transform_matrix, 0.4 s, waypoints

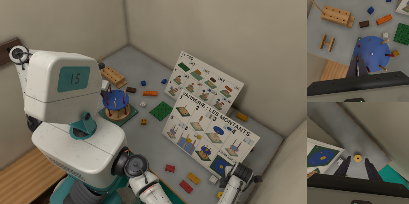R 198 -590 827, 0 0 -100, -95 -32 0, 56. L 383 166 932, 28 4 -96, 16 -99 0, 7. Base. Camera -184 -427 1812, 57 28 -77, 45 -89 0
right matrix: 0.316 -0.949 0.002 0.198 -0.949 -0.316 0.002 -0.590 -0.001 -0.003 -1.000 0.827; gripper: 0.056
left matrix: 0.947 0.159 0.280 0.383 0.153 -0.987 0.043 0.166 0.283 0.002 -0.959 0.932; gripper: 0.007
base: 0.000 0.000 0.000

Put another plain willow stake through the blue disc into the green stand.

right matrix: 0.316 -0.949 0.002 0.198 -0.949 -0.316 0.001 -0.590 -0.001 -0.003 -1.000 0.827
left matrix: 0.947 0.159 0.280 0.383 0.153 -0.987 0.043 0.167 0.283 0.002 -0.959 0.933; gripper: 0.026
